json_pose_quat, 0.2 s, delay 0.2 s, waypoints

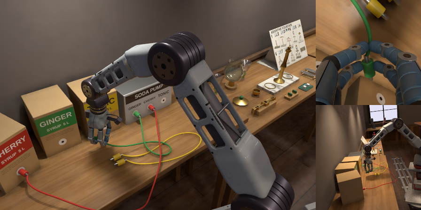R 641 -503 956, 5 -4 -100, 56 83 0, 0, tips 18 -6 147, 18 8 147, -18 14 146, -18 -15 146. Base. Camera 659 304 1682, -24 -77 -58, -95 30 0
{"arm": {"position": [0.641, -0.503, 0.956], "rotation": [0.031, 0.292, 0.956, -0.009], "gripper": 0.000, "thumb": [0.018, -0.006, 0.147], "index": [0.018, 0.008, 0.147], "middle": [-0.018, 0.014, 0.146], "ring": [-0.018, -0.015, 0.146]}, "base": [0.000, 0.000, 0.000]}

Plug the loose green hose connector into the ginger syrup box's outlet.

{"arm": {"position": [0.699, -0.483, 0.956], "rotation": [0.031, 0.488, 0.872, -0.015], "thumb": [0.019, 0.030, 0.120], "index": [0.018, -0.038, 0.107], "middle": [-0.018, -0.032, 0.111], "ring": [-0.018, 0.031, 0.112]}, "base": [0.001, 0.000, -0.001]}
